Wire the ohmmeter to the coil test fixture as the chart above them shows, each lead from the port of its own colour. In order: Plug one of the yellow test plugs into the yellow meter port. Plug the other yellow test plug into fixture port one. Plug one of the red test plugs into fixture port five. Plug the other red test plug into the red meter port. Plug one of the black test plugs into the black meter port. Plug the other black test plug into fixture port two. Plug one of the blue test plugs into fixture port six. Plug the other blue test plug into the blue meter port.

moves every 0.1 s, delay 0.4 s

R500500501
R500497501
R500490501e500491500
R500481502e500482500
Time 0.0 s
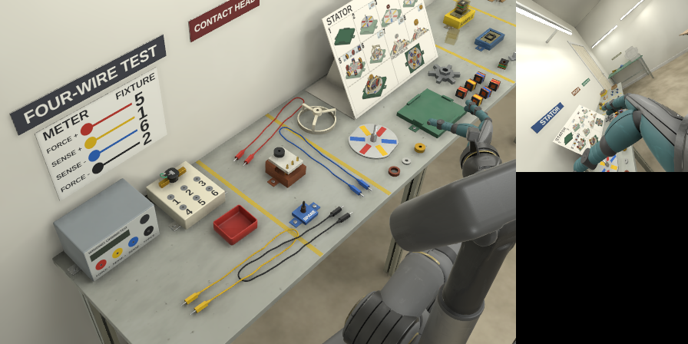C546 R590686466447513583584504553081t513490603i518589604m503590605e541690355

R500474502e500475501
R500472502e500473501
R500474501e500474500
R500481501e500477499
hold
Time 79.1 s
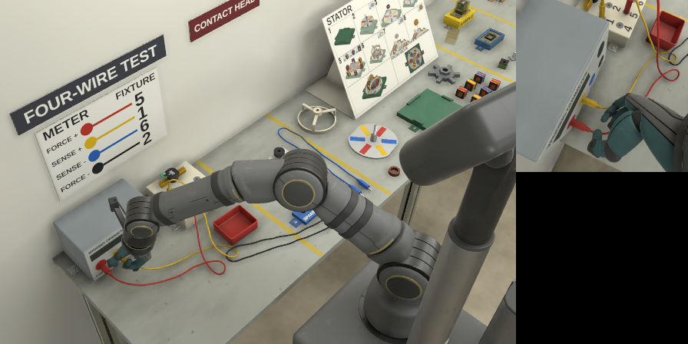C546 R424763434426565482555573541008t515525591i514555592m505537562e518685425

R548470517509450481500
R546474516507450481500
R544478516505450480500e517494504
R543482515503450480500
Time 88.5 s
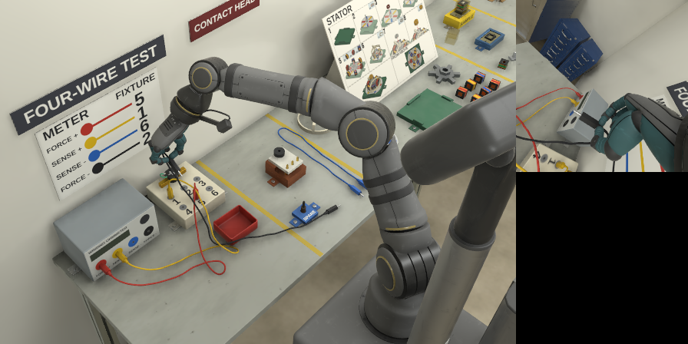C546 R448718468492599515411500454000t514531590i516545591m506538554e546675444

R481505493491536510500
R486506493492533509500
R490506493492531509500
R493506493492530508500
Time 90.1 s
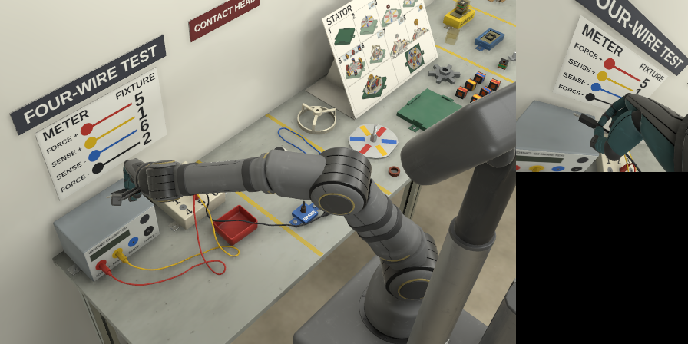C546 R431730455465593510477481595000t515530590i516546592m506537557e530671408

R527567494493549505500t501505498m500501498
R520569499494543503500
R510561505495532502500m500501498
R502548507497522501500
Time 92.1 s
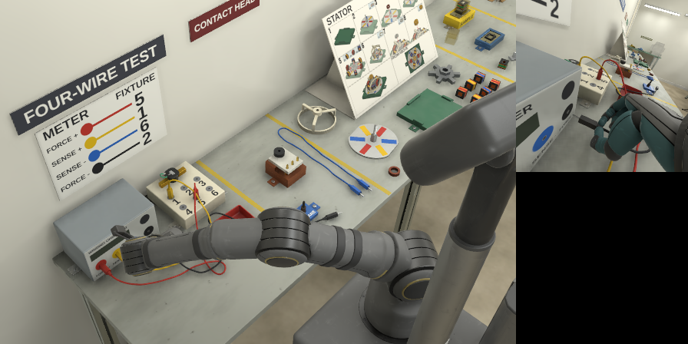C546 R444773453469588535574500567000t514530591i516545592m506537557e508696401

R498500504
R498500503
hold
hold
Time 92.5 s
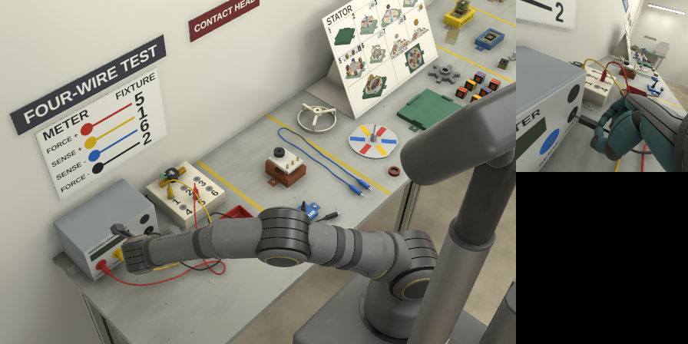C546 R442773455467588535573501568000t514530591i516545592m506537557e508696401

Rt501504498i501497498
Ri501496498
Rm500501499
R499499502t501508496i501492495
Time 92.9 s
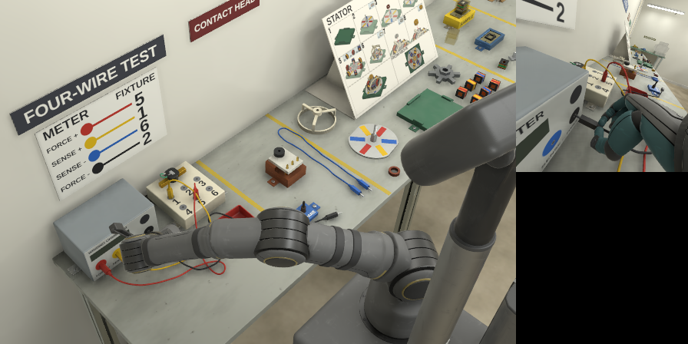C546 R442773455467588535573501568000t514530591i516545592m506537557e508697402

R497499504t502513493i502488492
R496499505t503514492i503487491m500500498
R494499506
R493499506m500500498
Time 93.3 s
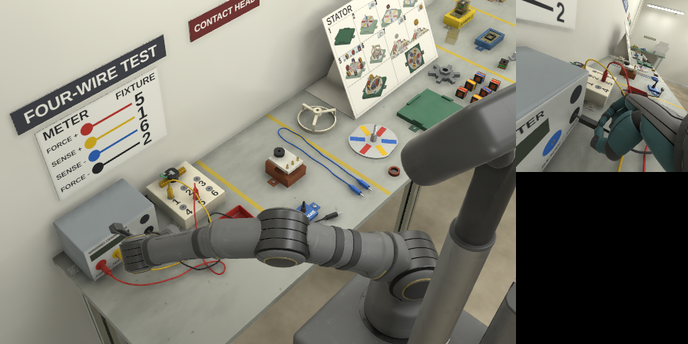C546 R442773455467588535573501568000t514531590i516545592m506537556e507697402

R493499505
R492499506
R491499507
R489498509
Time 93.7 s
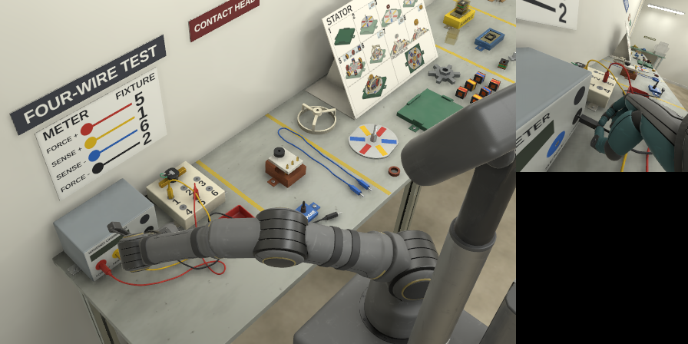C546 R441773456467588535573501568000t514531590i516546592m506537554e507699403

R488498510
R487498511
R487498510
R486498511
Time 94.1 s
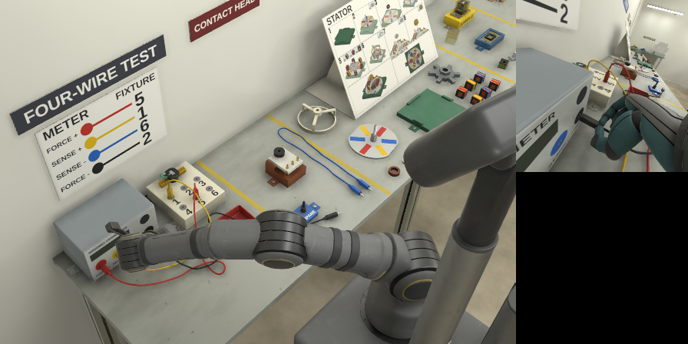C546 R440773456468588535574500568000t514532590i515546592m506537553e506700403

R499501502500500500500
R498502502
hold
hold
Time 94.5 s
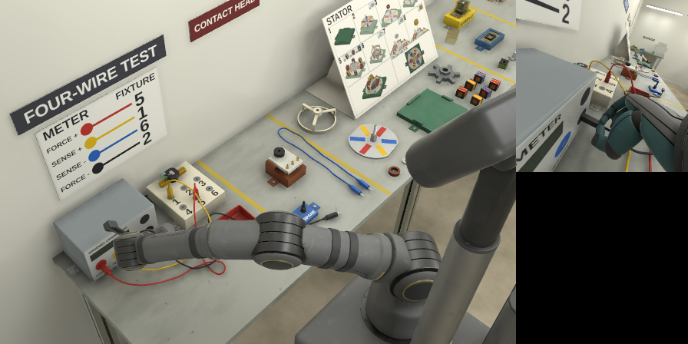C546 R439773456468588535574500567000t514534590i515548592m506537553e506702404

hold
hold
R500500501500500500500
hold
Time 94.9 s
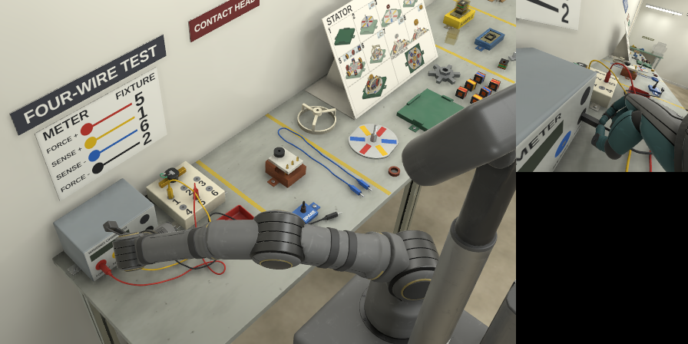C546 R439773456468588535574500567000t514534590i515548592m506537553e506701404

hold
hold
R500500501
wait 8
Rt502510494i503487492
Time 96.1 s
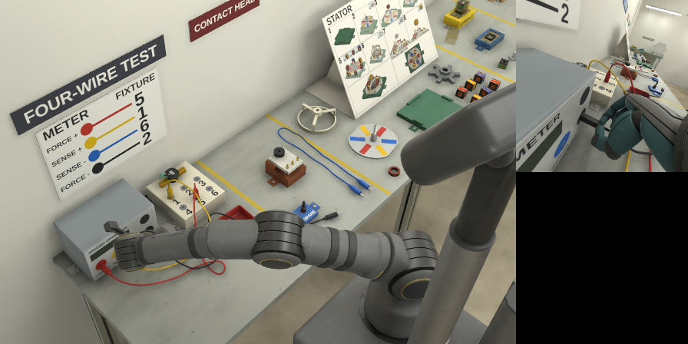C546 R439773456468588535574500567000t515533590i515547592m506537553e506701403

Rt501503497i501494495m500499503
Rt500495501i500503499m500499507
Rt500492501i499507499m500500508
Rt500491501i499508500
R501499501t500494501m500500502
Rt500498500i500501500m499500501
hold
Rt500501500m500500501
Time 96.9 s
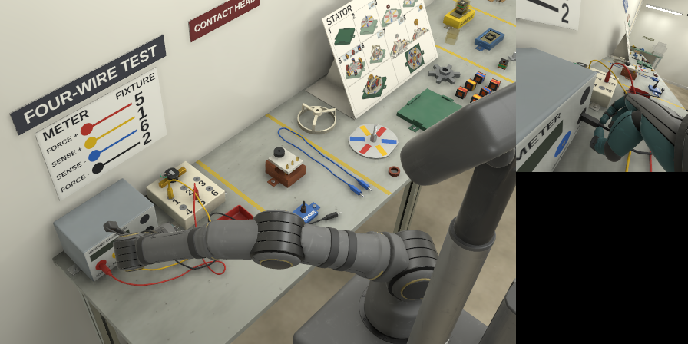C546 R439773456468588535574500567006t515526590i515553591m506537561e506701403

hold
R502495500
R504488498499500500500
R512475499498498497500
R525462503496496492500
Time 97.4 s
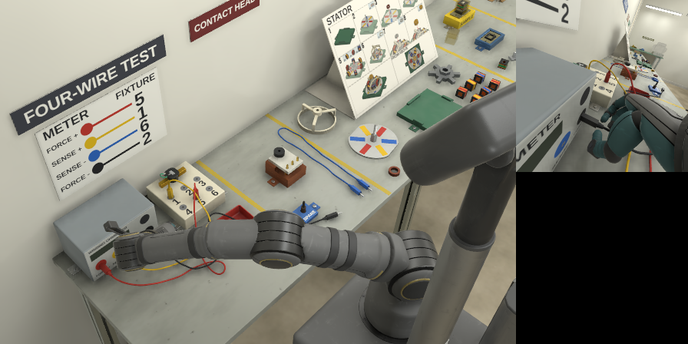C546 R439773456468588535574500567008t515525590i515554591m505537562e506701403

R533456508491491485500
R535460513485485476500
R533468517480479469500
R529475519477476467500
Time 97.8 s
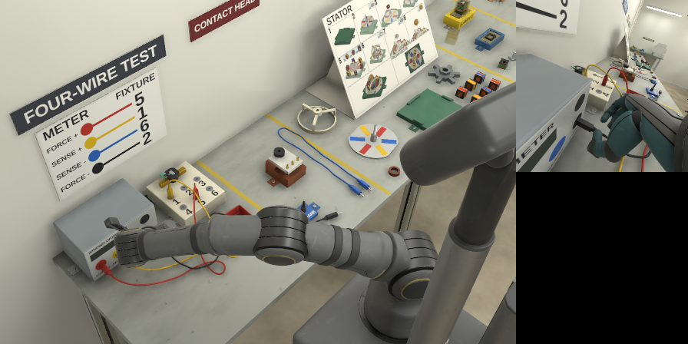C546 R442768456469589534574500568008t515525591i515554591m505537563e507698403

R527480519475474467500t500496500i500503500
R527484519473473468500
R527487518470471470500
R528489518468470472500t500499500
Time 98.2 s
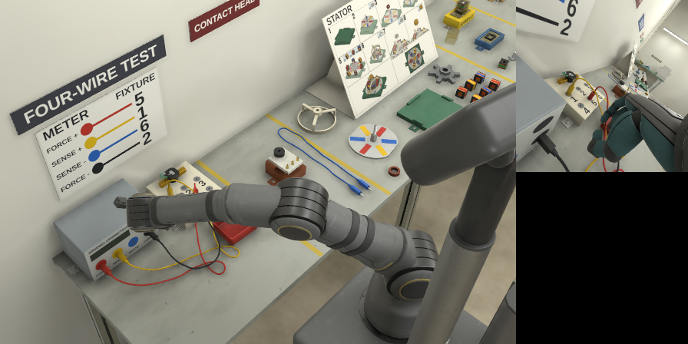C546 R455755460496599511556494583008t515525591i515554591m505537563e515685409

R529492517467468475500
R529494515466467477500
R530496514465466479500
R530498513464465481500
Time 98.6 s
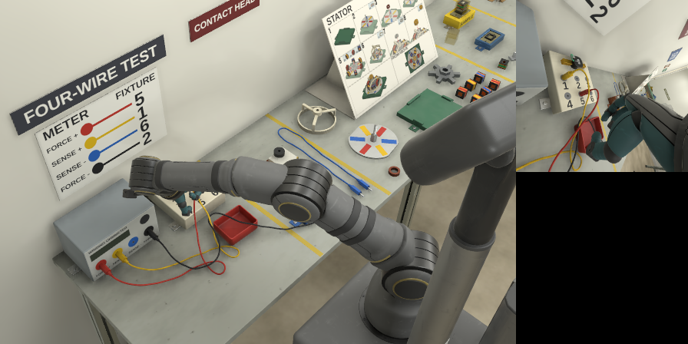C546 R463750465528595486530505595013t514521590i515557591m505537563e516685416

R531500512463464484500
R531501510463464486500
R532502508463463489500
R532503507463463491500
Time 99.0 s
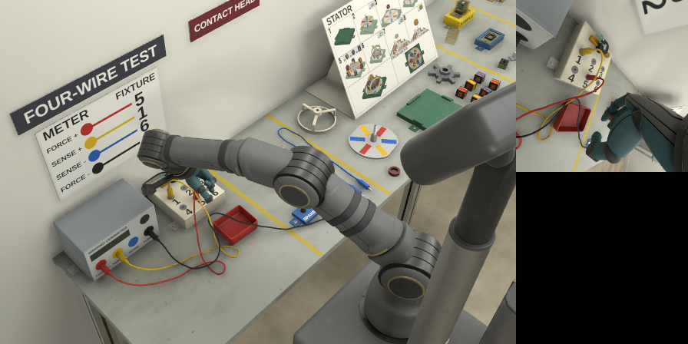C546 R474748469560574469499539592013t514521590i515557591m505537563e517686425

R533504507463462494500
R534505506463462496500
R535506504463461498500
R536507503463461500500
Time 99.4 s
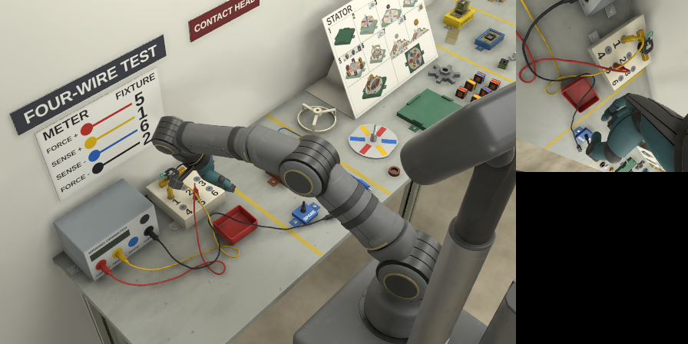C546 R487747473585547475473578556013t514521590i515557591m505537563e521686433

R536508502464461501500
R537508502465461504500
R537509501465460505500
R538509501465460507500
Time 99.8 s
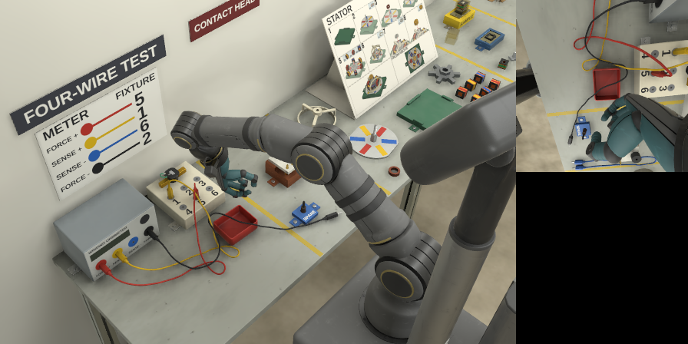C546 R497749475592538495463592510013t514521590i515557591m505537563e526684437

R538511501466460509500
R539512501467460511500
R539513501468460512500
R539515501468459513500
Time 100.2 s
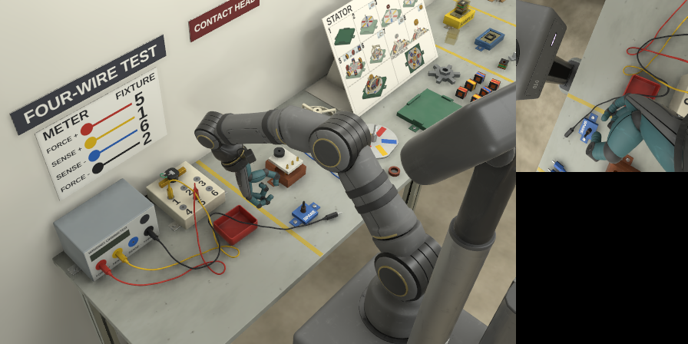C546 R509752476587545520467584456013t514521590i515557591m505537563e534679440

R539517501469459514500
R538519502470460515500
R535520502472462516500
R531522502474464516500
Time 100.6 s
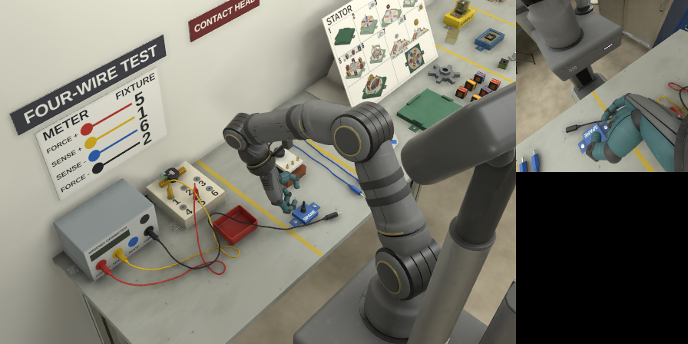C546 R523758477563568537493552415013t514521590i515557591m505537563e545674441

R524522502478469514500
R517521502483475511500
R510517502488483508500
R505511501493490505500
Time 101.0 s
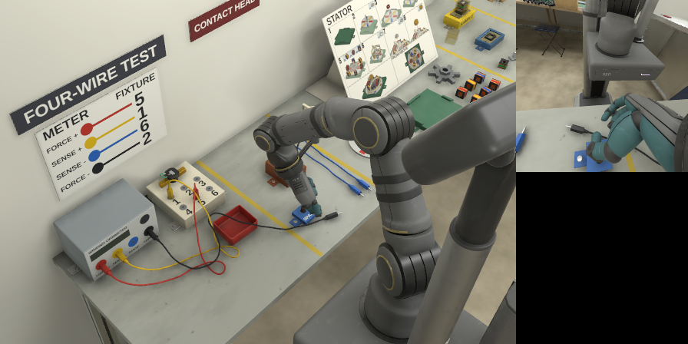C546 R533764477537587533523526406013t514521590i515557591m505537563e551672442

R502506501497495502500
R501502501499498501500
hold
hold
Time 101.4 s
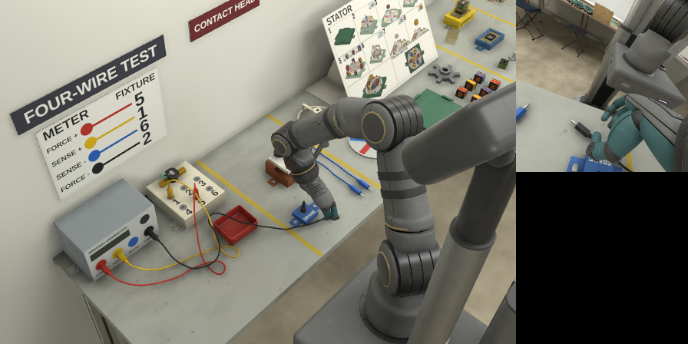C546 R538771478517596523546513412013t514521590i515557591m505537563e556673445

R500500500
hold
hold
hold
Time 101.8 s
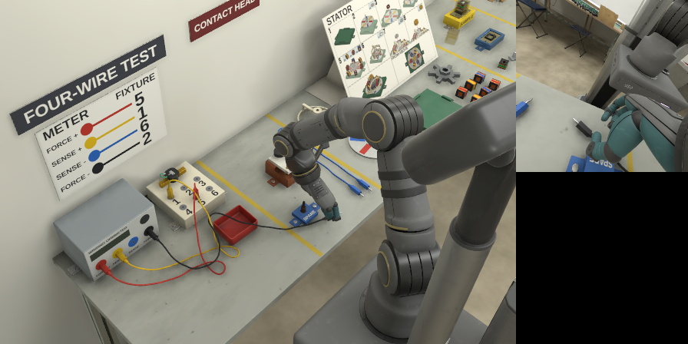C546 R538772478515596522548512413013t514521590i515557591m505537563e556673446

R504502501
R507505503
R511510504500500499500
R511516505
R510519506
R507519506
R504515504
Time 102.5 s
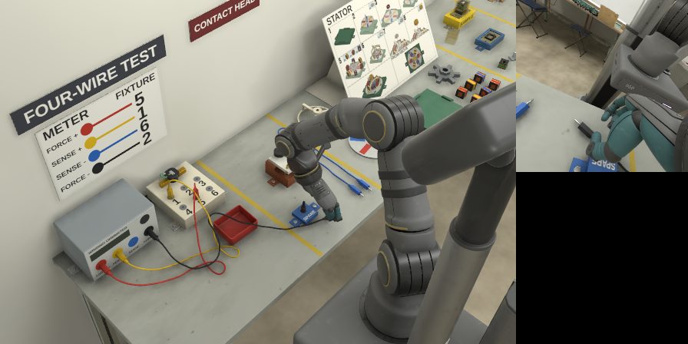C546 R540774478515596522548512413013t514521590i515557591m505537563e557674447

R502510502
hold
Rt500503500i500498500
Rt500505500i500496500
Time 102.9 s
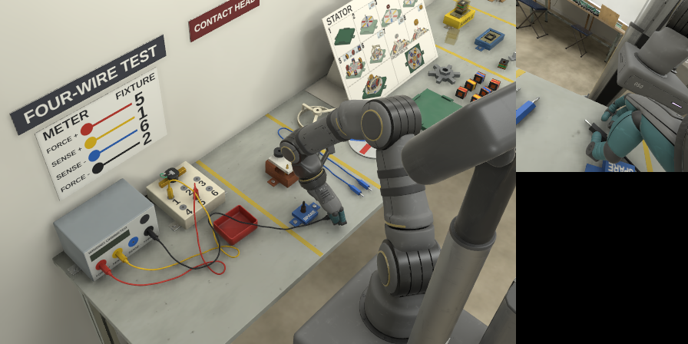C546 R543779480516596522548512413013t514521590i515557591m505537563e557676449

Ri500496500
Ri500496500
Rt500502500i500496500
Ri500496500
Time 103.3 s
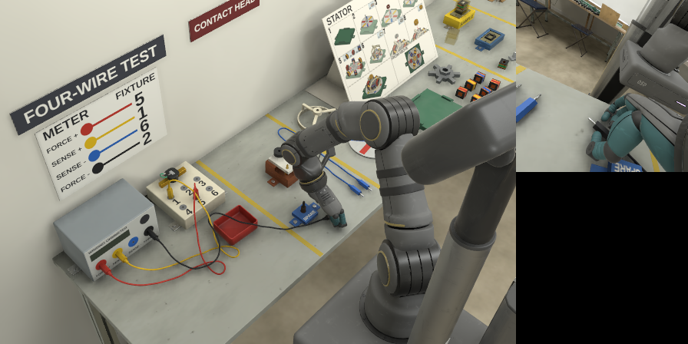C546 R543781480516596522548512413010t514524591i515555591m505537563e556678451

Rt500502500i500495500
Rt500498500i500499500
Rt500501499i500498499m500500498
R500500501t500501498m500500497
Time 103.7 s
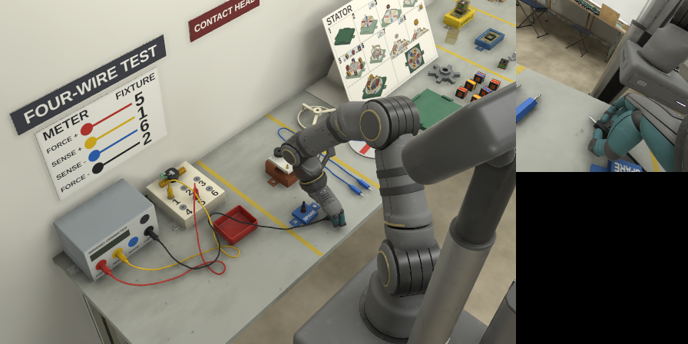C546 R543781480516596522548512413005t515527591i515551591m505537563e556678451

Rt501504499i501497499
Rm500500497
hold
R503499501500501500500t500503499i500497499m500500497
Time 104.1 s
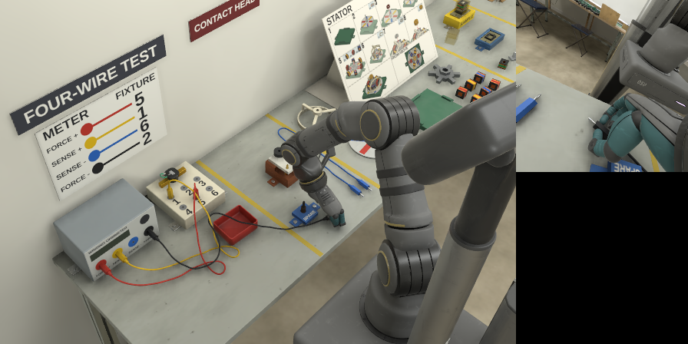C546 R543781480516596522548512413004t514526590i515549591m506537561e556678451

R507499501500502500500
R514499503500504500500m500500498
R519499504500505500500
R522499505500505500500
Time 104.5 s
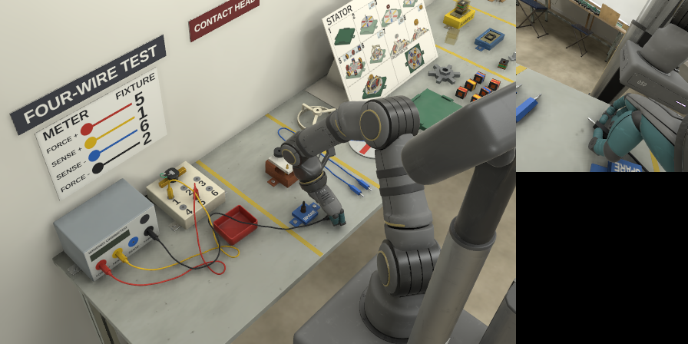C546 R543781480516596522548512413003t515527590i516549592m506537558e556678451

R522500504500505500500m500500501
R517501503
R511501502t500502499i500498499
R506501501500501500500t500501500i500499500m500500499
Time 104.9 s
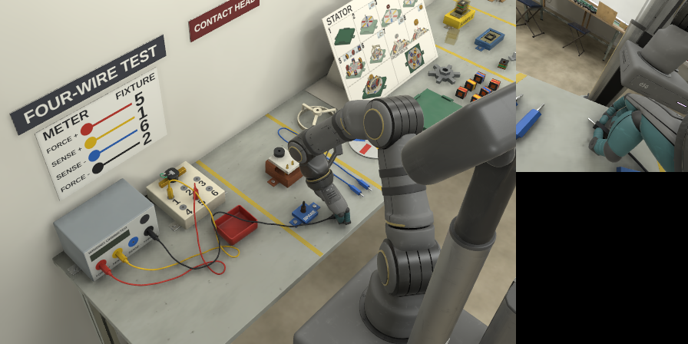C546 R548781481517596521544512411003t515528590i515549592m506537556e558677451

Rt500499500i500501500m500500499
Rt500499500i500502500
Rt500498500i499503500
Rt500497500i499503500
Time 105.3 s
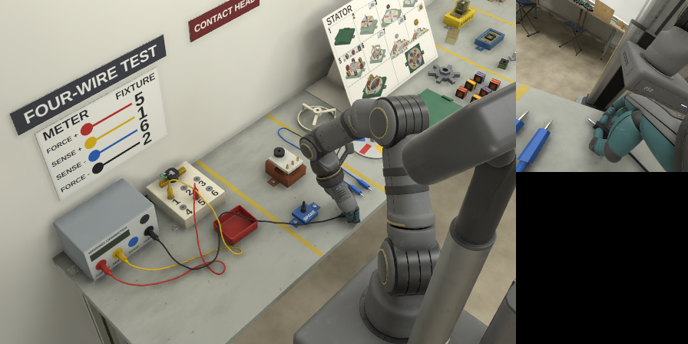C546 R553781482518596521541512410003t514527590i515548591m506537557e561676451

Rt500494500i499507500m500500501
Rm500500504
Rt500498500m500500505
Ri500502500
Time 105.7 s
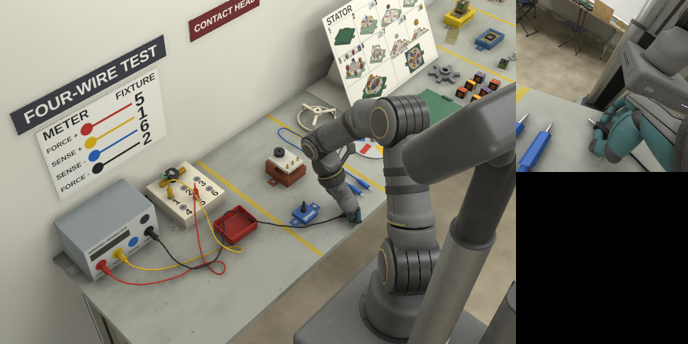C546 R554781482518596521541512409006t514525590i515551591m506537556e561677451

Ri500502500m500500503
hold
R499499500
R499496500
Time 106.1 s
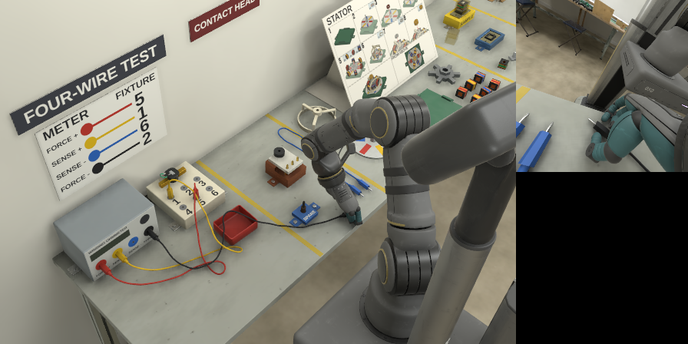C546 R554781482518596521541512409013t514521590i514557591m506536560e561677451

R497491499500500499500i500500501
R492486497499501497500i500499500
R485482495499503494500t500503500i500498500
R478483494498505488500t500501500
R476486493497507484500t500503499i500497499m500500498
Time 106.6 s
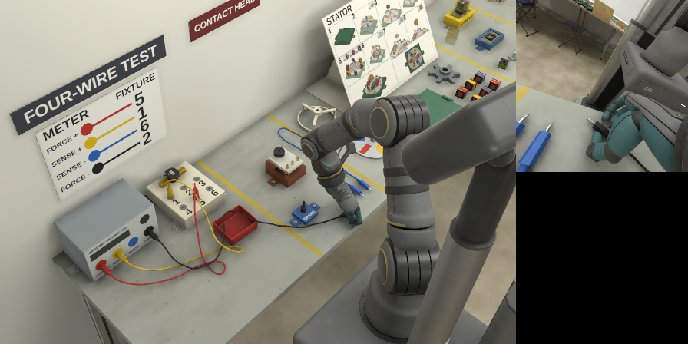C546 R553781482518596521541512409014t514521590i514558591m506536562e561676450

R480492494497507484500t500501500i500499500m499500500
R487497496498506488500t500501500i500498500
R493500498m500500501
hold
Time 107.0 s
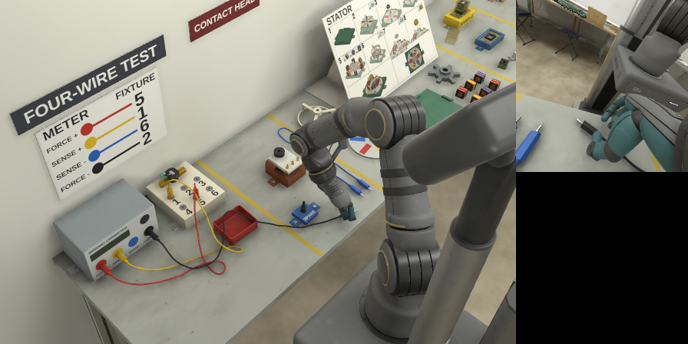C546 R548774480529594518537506407011t514523590i514556591m506536562e556677450

Rt500502499i500497499m500500498
Rt501500500i500499500m500500501
Rt500502499i500497499m500500499
Rt500500501i500501501m500500501
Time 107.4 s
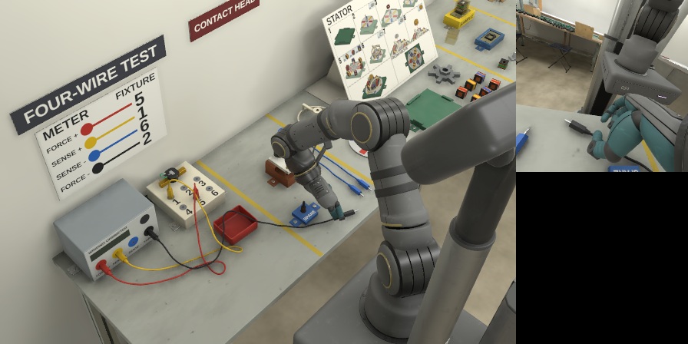C546 R545774479540591514533500406009t514524590i515555591m505536562e553680452

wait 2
R503505501499498500500
R506511501499496500500
R509518502499495500500
R510520503500495500500
R508517503500497500500
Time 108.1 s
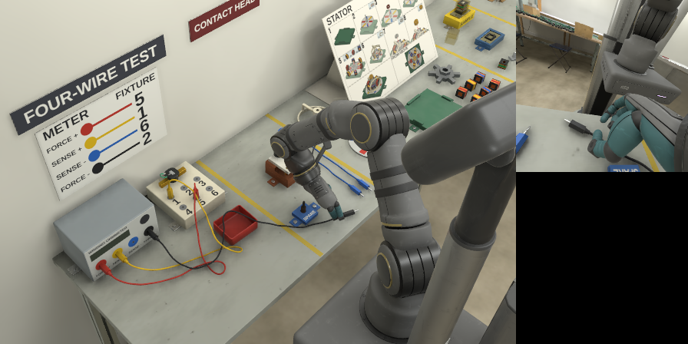C546 R544774479540591514533500406008t514525590i515554592m505536562e552680452

R506512502
hold
hold
hold
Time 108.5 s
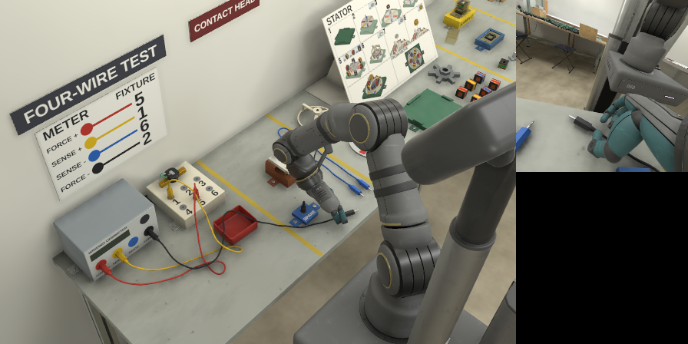C546 R547779479539591515537500407008t514525591i515554592m505536562e552682454

Rt500504500i500495500
hold
Rt500504500i500495500
Ri501495500
Ri501495500
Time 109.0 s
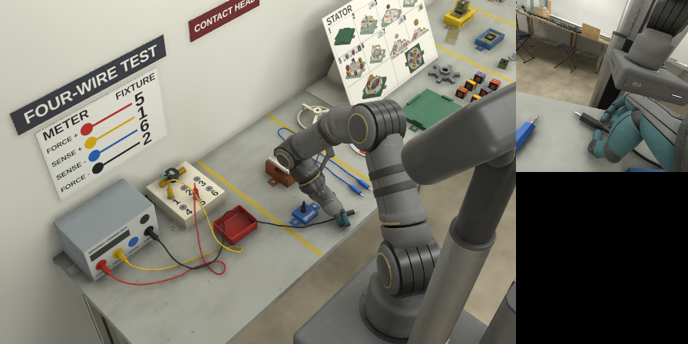C546 R548782480539591516538500408008t514525590i515554592m505536562e552683455

Rt500502500i501495500
Rt500499500i500499500
Rt500501499i500498498m500500499
Rt500503498i500497497m500500497
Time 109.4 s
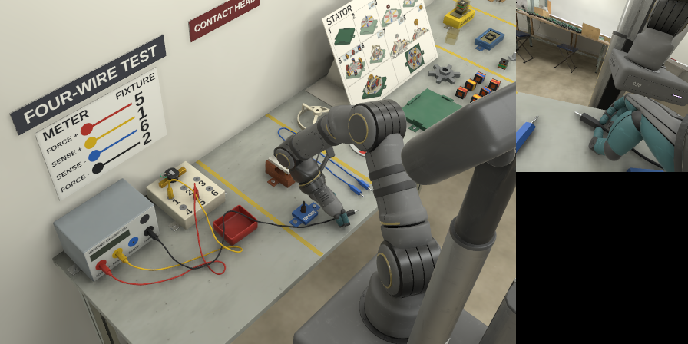C546 R548782480539591516538500408001t515529590i515548592m505536562e552683455

hold
Rt500503499i500498499m500500497
Rt500501500i500498500m500500497
R500498501
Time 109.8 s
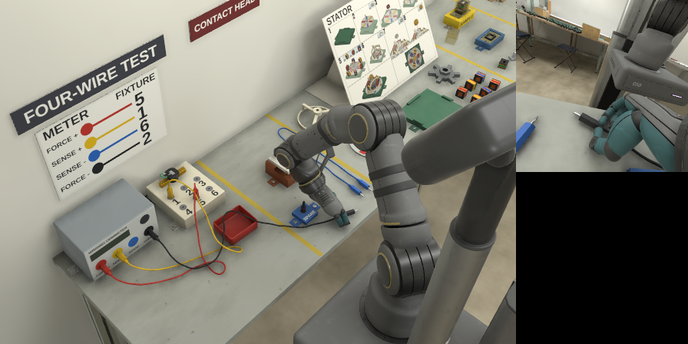C546 R548782480539591516538500408000t515529590i516546592m505536562e552683455

R500496501
R500491501t500502500
R500484500
R500476500
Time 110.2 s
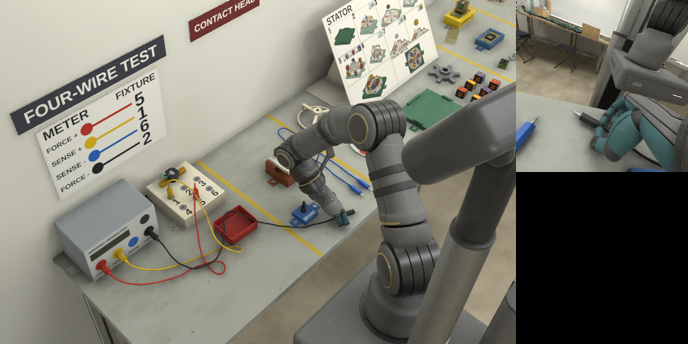C546 R548782480539591516538500408000t515529590i516545591m505536557e552683455

R500469500
R500468500
R500472500
R500481500
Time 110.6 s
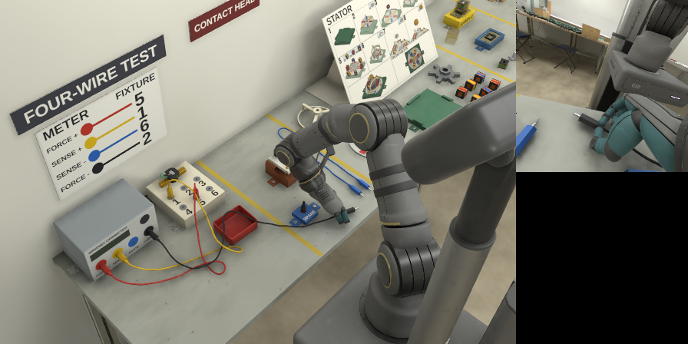C546 R548778480539591516539500408000t514529590i516545592m505536557e553681453

hold
R500496500
hold
hold
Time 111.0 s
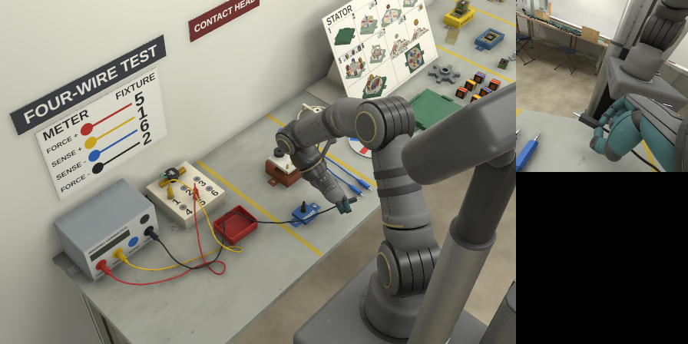C546 R548769480539591516539500408000t514529590i516545592m505536557e554677450

hold
R497490500
R492478499501502500500
R479461493505512498500
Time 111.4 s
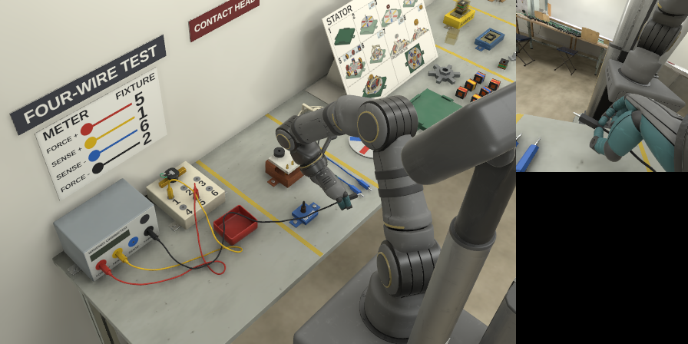C546 R548767480539591516538500408000t514529590i516545592m505536557e555676449

R465450485510525496500
R453448478514538494500
R447452473515546492500
R444460472514551490500t501503499i501497499
R444467472512553488500t501504498i501496498m500501499
